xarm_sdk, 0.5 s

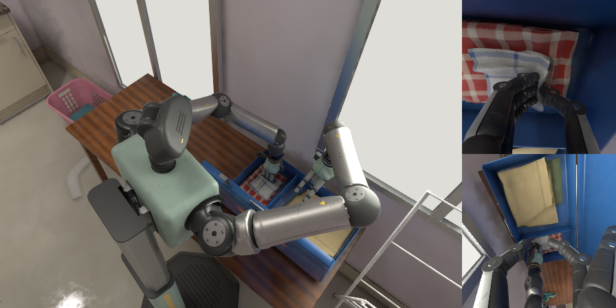R 541 -220 358, -1 6 -100, -100 1 1, 28, tips 0 -24 145, 23 102 129, 0 22 146, -23 102 129. L 585 40 43, 0 -1 -100, 99 15 0, 0, tips 0 9 145, 23 -8 147, 0 -8 147, -23 -8 147. Base. Camera -146 -542 1452, 38 46 -80, 77 -63 0
right.set_servo_cartesian([541.4, -219.6, 358.0, 179.6, 3.7, -90.5])
right.set_gripper_position(190)
right.move_thumb(0.0, -23.7, 145.2)
right.move_index(23.0, 102.3, 129.5)
right.move_middle(0.0, 22.2, 146.4)
right.move_ring(-23.0, 102.5, 129.3)
left.set_servo_cartesian([585.1, 39.6, 43.0, 179.9, 0.8, 98.3])
left.set_gripper_position(0)
left.move_thumb(0.0, 9.5, 144.6)
left.move_index(23.0, -8.2, 147.2)
left.move_middle(0.0, -8.2, 147.4)
left.move_ring(-23.0, -7.7, 146.7)
base.move(0.0, 0.0, 0.0)

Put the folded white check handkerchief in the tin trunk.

right.set_servo_cartesian([541.4, -219.4, 358.1, 179.5, 3.7, -90.5])
right.set_gripper_position(193)
right.move_thumb(0.0, -23.8, 145.1)
right.move_index(23.0, 102.8, 129.2)
right.move_middle(0.0, 22.9, 146.5)
right.move_ring(-23.0, 103.1, 129.0)
left.set_servo_cartesian([589.2, 40.2, 41.9, 179.7, 0.8, 98.3])
left.move_thumb(0.0, 8.0, 144.2)
left.move_index(23.0, -7.9, 147.3)
left.move_middle(0.0, -3.5, 145.7)
left.move_ring(-23.0, -8.1, 147.2)
base.move(0.0, 0.1, 0.0)
